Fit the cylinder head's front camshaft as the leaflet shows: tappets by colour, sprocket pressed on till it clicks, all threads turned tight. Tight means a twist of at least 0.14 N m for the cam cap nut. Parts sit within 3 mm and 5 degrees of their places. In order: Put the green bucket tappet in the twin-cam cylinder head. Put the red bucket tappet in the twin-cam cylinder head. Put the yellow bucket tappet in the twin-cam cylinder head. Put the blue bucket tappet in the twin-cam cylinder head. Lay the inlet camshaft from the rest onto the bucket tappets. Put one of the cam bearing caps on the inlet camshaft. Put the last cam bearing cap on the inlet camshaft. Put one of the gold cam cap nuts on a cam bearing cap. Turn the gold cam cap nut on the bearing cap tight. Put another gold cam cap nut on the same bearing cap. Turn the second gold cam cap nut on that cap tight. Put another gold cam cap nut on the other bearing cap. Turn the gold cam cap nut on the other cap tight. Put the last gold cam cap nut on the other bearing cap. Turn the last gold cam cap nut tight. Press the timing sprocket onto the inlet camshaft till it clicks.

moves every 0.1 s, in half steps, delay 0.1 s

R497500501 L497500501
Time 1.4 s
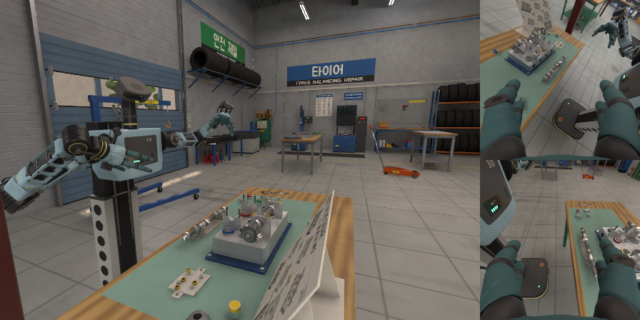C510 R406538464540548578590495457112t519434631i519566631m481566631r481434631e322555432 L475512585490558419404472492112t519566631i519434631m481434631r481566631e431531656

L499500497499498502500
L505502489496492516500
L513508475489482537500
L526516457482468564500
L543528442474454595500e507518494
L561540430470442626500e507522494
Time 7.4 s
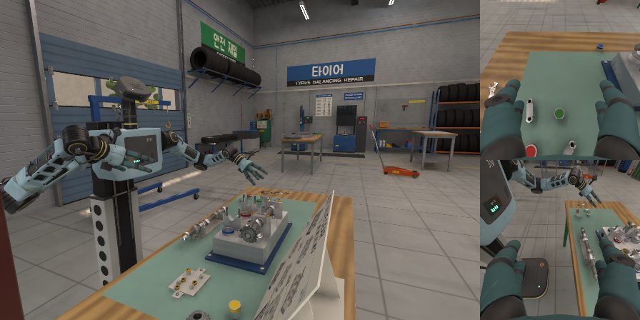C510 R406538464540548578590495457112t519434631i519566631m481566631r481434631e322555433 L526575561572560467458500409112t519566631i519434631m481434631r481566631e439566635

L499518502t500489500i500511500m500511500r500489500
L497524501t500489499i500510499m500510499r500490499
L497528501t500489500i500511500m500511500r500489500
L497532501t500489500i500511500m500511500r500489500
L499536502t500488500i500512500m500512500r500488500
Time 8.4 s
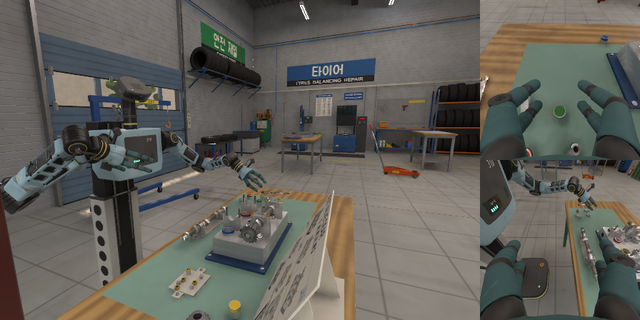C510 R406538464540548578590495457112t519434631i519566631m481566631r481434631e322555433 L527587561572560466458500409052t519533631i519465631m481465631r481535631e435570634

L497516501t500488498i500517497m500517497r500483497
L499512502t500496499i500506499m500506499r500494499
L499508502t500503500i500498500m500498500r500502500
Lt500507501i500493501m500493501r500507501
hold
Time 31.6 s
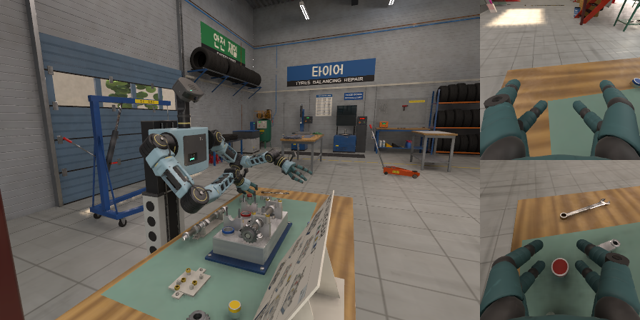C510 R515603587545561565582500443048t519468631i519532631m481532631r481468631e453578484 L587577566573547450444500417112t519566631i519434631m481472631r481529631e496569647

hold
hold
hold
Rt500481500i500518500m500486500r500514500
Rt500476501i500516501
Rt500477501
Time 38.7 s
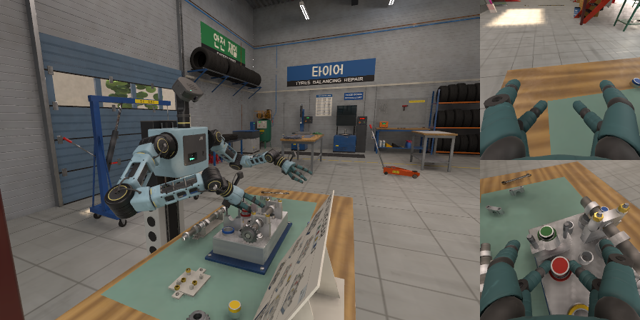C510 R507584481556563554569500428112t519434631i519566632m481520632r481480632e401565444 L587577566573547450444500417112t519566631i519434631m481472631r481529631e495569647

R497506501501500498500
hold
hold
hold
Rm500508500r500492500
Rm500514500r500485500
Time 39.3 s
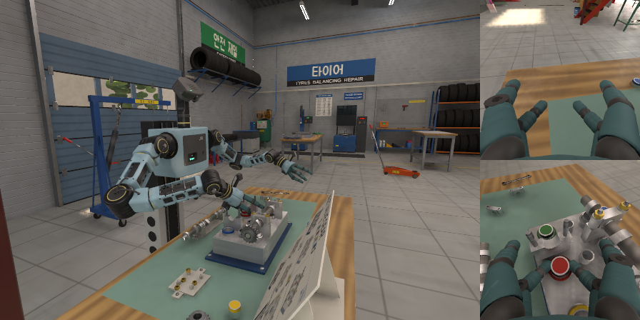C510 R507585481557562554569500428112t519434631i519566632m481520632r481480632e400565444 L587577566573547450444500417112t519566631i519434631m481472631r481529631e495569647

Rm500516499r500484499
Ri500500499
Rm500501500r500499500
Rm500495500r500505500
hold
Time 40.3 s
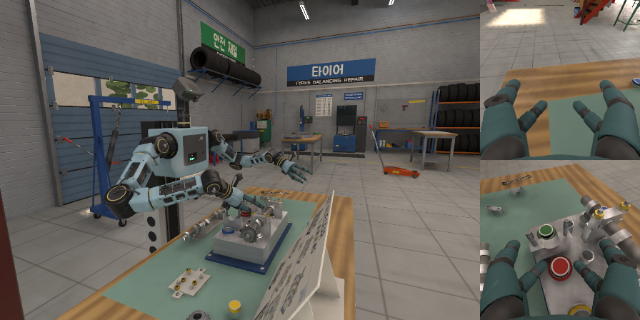C510 R507585481557562554569500428112t519434631i519566631m481529631r481471631e400565444 L587577566573547450444500417112t519566631i519434631m481472631r481529631e495569647

R497426477500512500500
R492416451502524501500
R489424411503542499500
R484438381503556499500e441450486
R482454361501566498500e435458495
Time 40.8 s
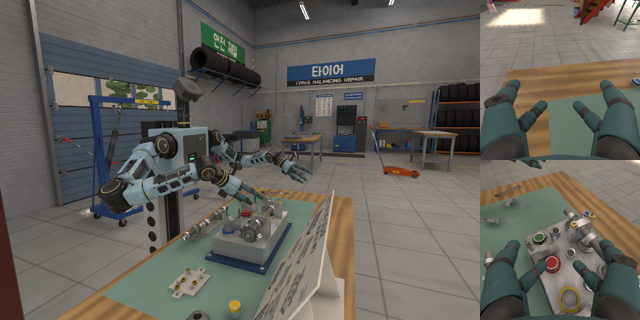C510 R506571471565562545557500418112t519434631i519566631m481529631r481471631e398559441 L587577566573547450444500417112t519566631i519434631m481472631r481529631e495569647

R481466352500570500500e443472502
R480476349498572499500
R481482347498572499500
R480490345498572499500
R480498343498572499500
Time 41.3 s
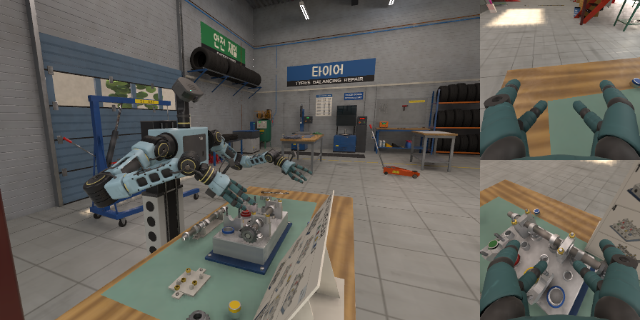C510 R503565440579561510512501401112t519434631i519566631m481529631r481472631e387554441 L587577566573547450444500417112t519566631i519434631m481472631r481529631e496569647

R480510345498566499500
R480522345498560499500
R480538349498552499500e507502499
R480554353498544499500e512502496
R481570358498532499500e517504496
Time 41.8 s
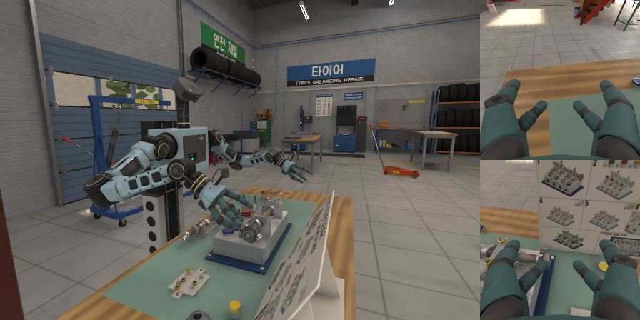C510 R499568408576561477470501405112t519434631i519566631m481529631r481472631e386555442 L587577566573547450444500417112t519566631i519434631m481472631r481529631e496569647

R482582365498522499500e524508495
R482590376498514499500
R484590392
R487576417
R490556440
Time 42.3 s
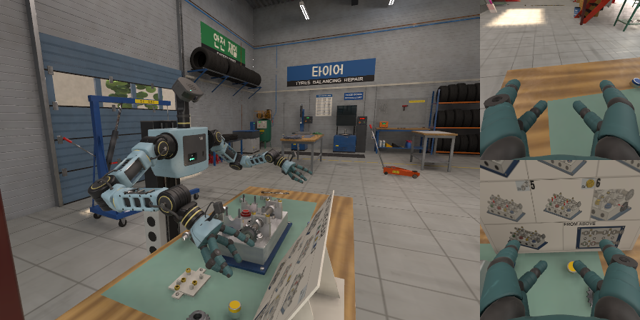C510 R496584381573560467458501409112t519434631i519566631m481529631r481472631e391556441 L587577565573547450444500417112t519566631i519434631m481472631r481529631e496569647

R494534467
hold
hold
hold
hold
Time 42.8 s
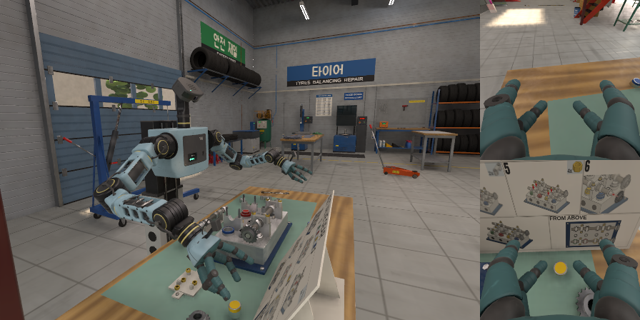C510 R495590375573560466458500409112t519434631i519566631m481529631r481472631e395559441 L587577566573547450444500417112t519566631i519434631m481472631r481529631e496569647

R503522499499500502500
R508542497
R509556495
R508556497
R503548499
R501542503
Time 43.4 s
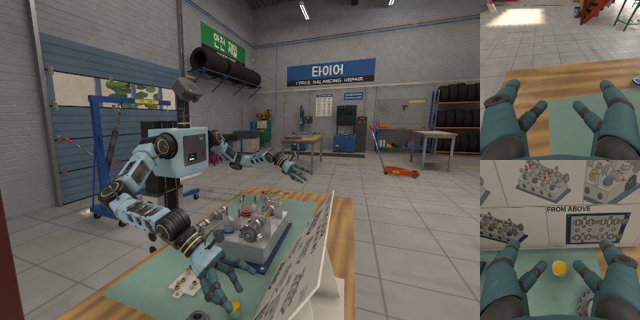C510 R497598374572560466458500409112t519434631i519566631m481529631r481472631e398562442 L587577565573547450444500417112t519566631i519434631m481472631r481529631e496569647

R499526502
hold
hold
hold
hold
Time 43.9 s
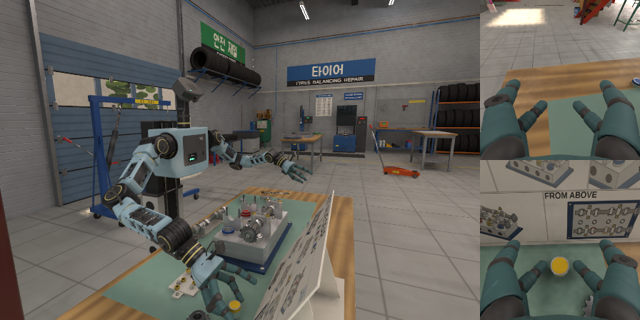C510 R497604374572560466458500409112t519434631i519566631m481529631r481472631e400564443 L587577566573547450444500417112t519566631i519434631m481472631r481529631e496569647

Rm500490500r500510500
hold
Rm500491500
hold
Rm500494499r500507499
Rm500491498r500509498
Rm500488497r500512496
Rm500486496r500514495
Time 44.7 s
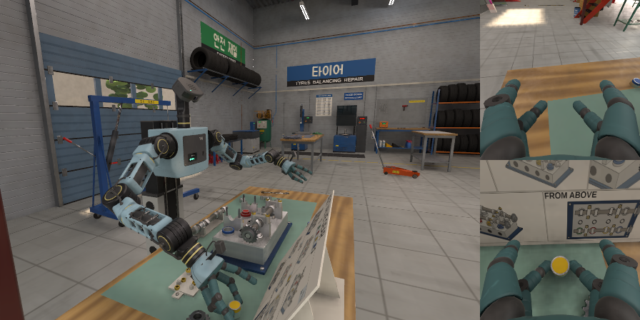C510 R497604374572560466458500409112t519434631i519566631m481521632r481479632e400564443 L587577566573547450444500417112t519566631i519434631m481472631r481529631e496569647

Rm500484495r500515494
Rm500482494r500517493
hold
hold
R497472501
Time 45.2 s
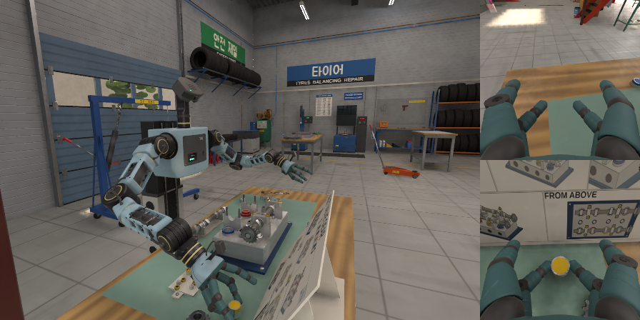C510 R497604374572560466458500409112t519434631i519566631m481521632r481480631e400564443 L587577566573547450444500417112t519566631i519434631m481472631r481529631e496569647

R492444503500502500500
R466418508499514502500
R437412515501530503500
R401416526503548503500e403468514
R376422533503562503500e403500540
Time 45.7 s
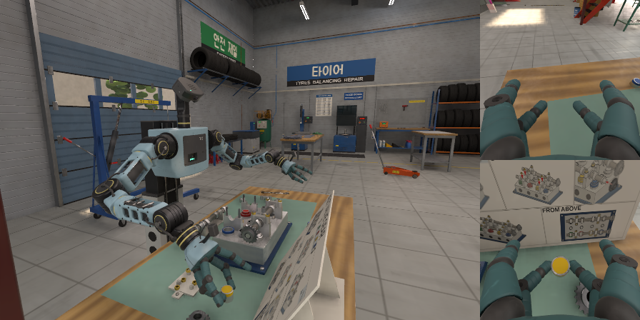C510 R491592375568561460449500414112t519434631i519566631m481521632r481480631e393560442 L587577565573547450444500417112t519566631i519434631m481472631r481529631e496569647

R356426534501570503500
R346426532501576503500
R341428530503580503500
R341430530503580503500m500497499r500502500e462530551
R341432530505580504500m500494498r500503500e471520538
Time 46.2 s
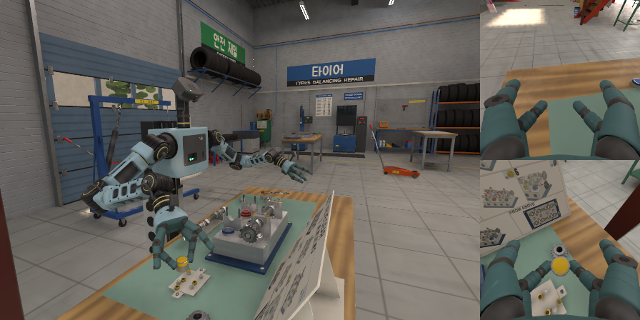C510 R462577382541564434415500447112t519434631i519566631m481521632r481480631e377564453 L587577566573547450444500417112t519566631i519434631m481472631r481529631e496569647

R343432530505580504500m500492497r500505500e478512528
R343432530506580502500m500489496r500508499e486508518
R344434531506578502500m500487496r500511498e492502510
R349436531506576502500m500486496r500514496e495498502
R360440529506570502500e499494497
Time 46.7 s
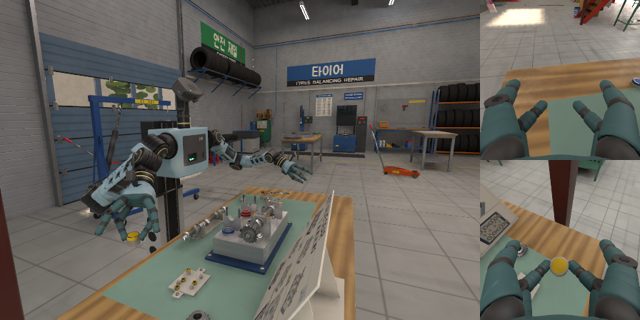C510 R430563387501566425400500499112t519434631i519566631m481519631r481478633e372567460 L587577566573547450444500417112t519566631i519434631m481472631r481529631e496569647

R386452525504558500500e500492494
R415464517504544500500
R448480511502528501500
hold
Rm500498500r500506497
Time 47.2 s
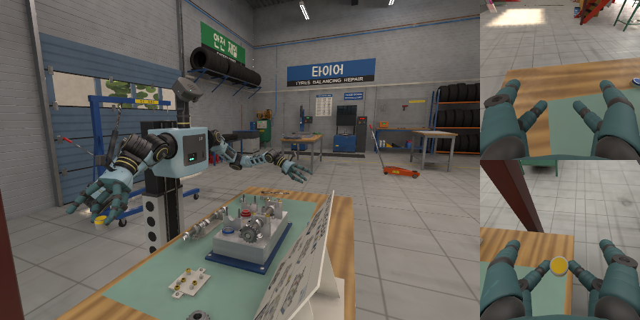C510 R410555391477568430405500532112t519434631i519566631m481519631r481478633e371567459 L587577566573547450444500417112t519566631i519434631m481472631r481529631e496569647

Rr500509495
Rm500496499r500510495
Rm500493497r500512494
Rm500489496r500513495 B496502505
Rm500485494r500513496 B484506519
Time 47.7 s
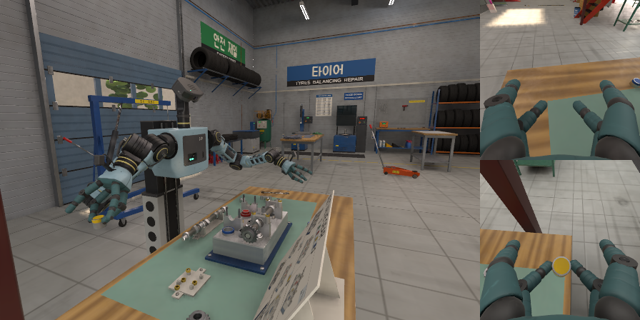C510 R409555391475568431406500533112t519434631i519566631m481523632r481482630e371566459 L587577566573547450444500417112t519566631i519434631m481472631r481529631e496569647

B470511537
B460514548
Rr500501502 B460515548
B470512536
R505504493502500501500r500504502 B486506518
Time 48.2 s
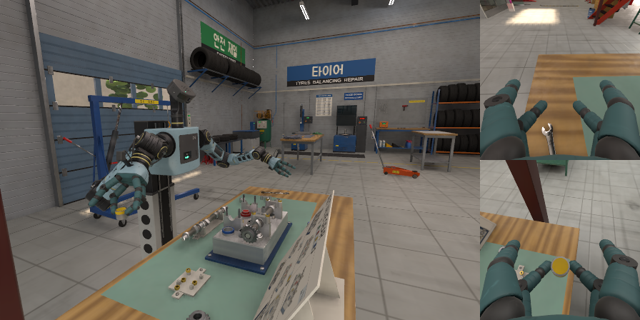C510 R419554405485567427402500520112t519434631i519566631m481520631r481478632e373567465 L571576602579546460456500410112t519566631i519434631m481472631r481529631e473569667

Rr500510499 B500507508
R512508487r500515498 B509516510
Rm500492497r500515497 B513530518
B516543526
B519553533
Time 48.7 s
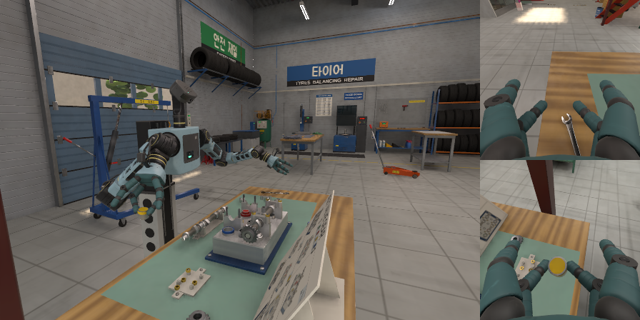C510 R433556411489568428401499515112t519434631i519566631m481517630r481477634e381566470 L574577616581547465461500408112t519566631i519434631m481472631r481529631e469569678

B521559537
B522562538
B522561538
B521558537
B519552533
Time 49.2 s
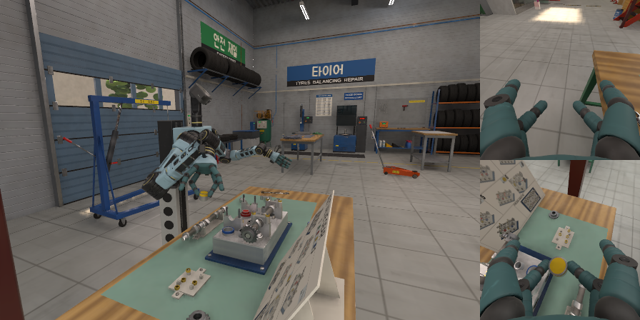C510 R472555445498568427400499501112t519434631i519566631m481518630r481477634e412566495 L585577667585547476473500404112t519566631i519434631m481472631r481529631e472569712

B516544528
B512533521
B507520513
hold
hold
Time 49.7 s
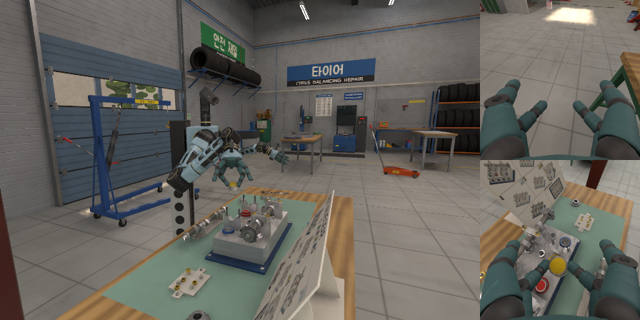C510 R493555468504568426400499494112t519434631i519566631m481518630r481477634e431566514 L588577698587547482481499402112t519566631i519434631m481472631r481529631e472569735

hold
hold
hold
hold
hold
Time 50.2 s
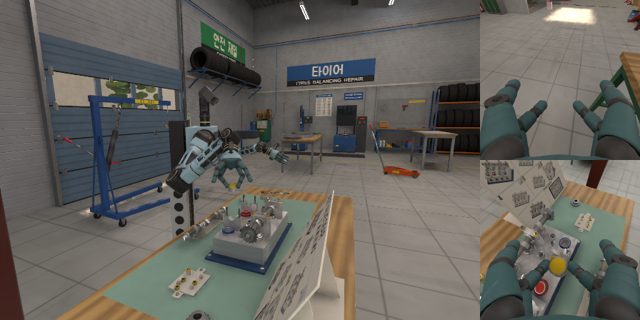C510 R493555466504568427400499494112t519434631i519566631m481518630r481477634e431566514 L588577696587547483481500402112t519566631i519434631m481472631r481529631e472569735

hold
hold
hold
hold
R504520502
R510546502500498500500
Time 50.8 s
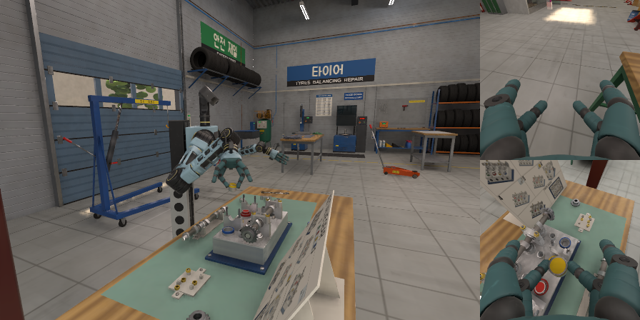C510 R493555466504568427400499494112t519434631i519566631m481518630r481477634e431566514 L588577696587547483481500402112t519566631i519434631m481472631r481529631e472569735

R517580507500496500500e475522529
R519596512e469524533
R515592517501496498500e469522533
R510572517501496498500
R504542512
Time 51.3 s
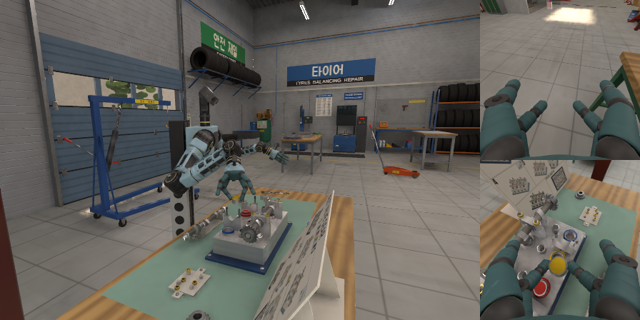C510 R496570467505568427400499492112t519434631i519566631m481518630r481477634e427570518 L588577696587547483481500402112t519566631i519434631m481472631r481529631e472569735

R501520507
hold
hold
hold
hold
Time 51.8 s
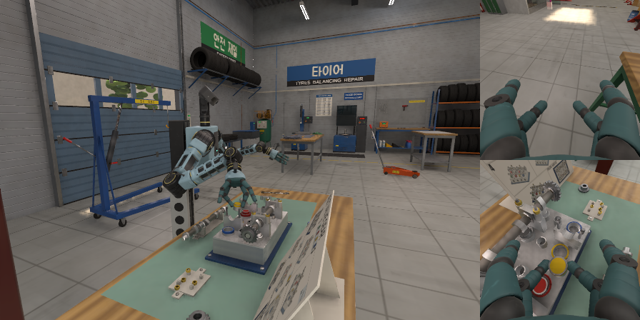C510 R497575469507568427400500491112t519434631i519566631m481518630r481477634e425571521 L588577696587547483481500402112t519566631i519434631m481472631r481529631e472569735

R498504480506500500500
R498510458513500501500
R499516445517500501500
R499520445517500501500e517492485
R499522461
R497522477506500500500
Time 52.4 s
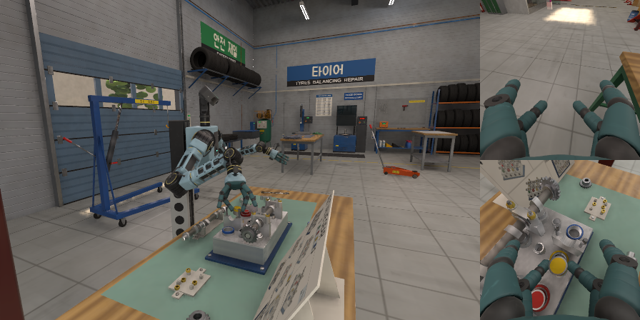C510 R497578461506574433400500491112t519434631i519566631m481518630r481477634e428571519 L588577696587547483480500402112t519566631i519434631m481472631r481529631e472569735

R496520490
R497516497
R499512497498500499500
R499508497496500498500
R498504499490500498500
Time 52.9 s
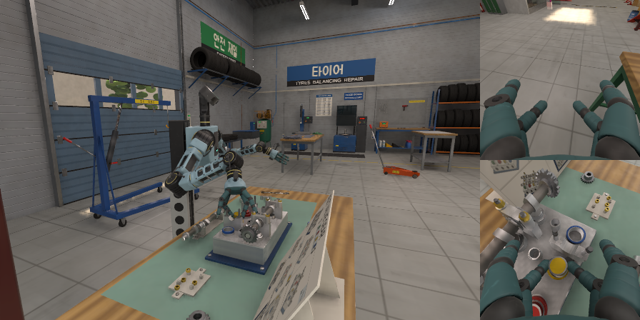C510 R497582458506576435400500491112t519434631i519566631m481518630r481477634e428571519 L588577696587547483481500402112t519566631i519434631m481472631r481529631e472569735

R497504503484500498500
R497506507477500497500
R496508509475500498500
R496510509477500497500
R497512507483500499500
